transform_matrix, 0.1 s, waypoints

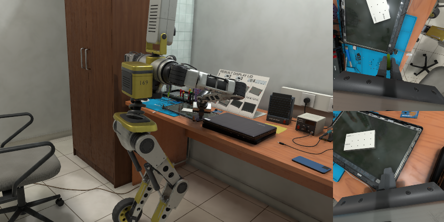R 406 46 772, 37 50 -78, 79 -61 -2, 0. L 318 312 894, -1 2 -100, -97 -25 1, 10. Base. Camera -671 -1324 1320, 49 82 -29, 86 -50 4
right matrix: 0.487 0.789 0.373 0.406 0.608 -0.614 0.504 0.046 0.627 -0.019 -0.779 0.772; gripper: 0.000
left matrix: 0.252 -0.968 -0.012 0.318 -0.967 -0.252 0.022 0.312 -0.025 0.006 -1.000 0.894; gripper: 0.010
base: 0.000 0.000 0.000

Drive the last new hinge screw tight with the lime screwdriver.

right matrix: 0.489 0.789 0.373 0.407 0.607 -0.614 0.504 0.046 0.626 -0.020 -0.779 0.770
left matrix: 0.503 -0.864 -0.011 0.311 -0.864 -0.503 0.027 0.324 -0.029 -0.003 -1.000 0.885; gripper: 0.000
